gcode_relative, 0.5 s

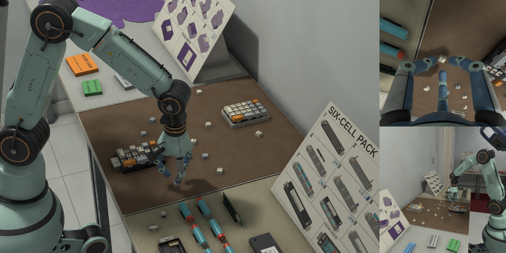R 341 -196 41, 0 -1 -100, 6 100 -1, 28, tips 0 -22 147, 19 11 147, -19 11 147. Base. Camera -119 -1418 1199, 30 74 -61, 93 -37 1

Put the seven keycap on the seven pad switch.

G91 G1 X0.7 Y0.2 Z-24.3 A0.0 B0.0 C0.0 S21.8
M100 (thumb) 0.0 3.3 -2.2
M100 (index) -4.3 -2.6 -2.1
M100 (middle) 4.6 -3.4 -2.4
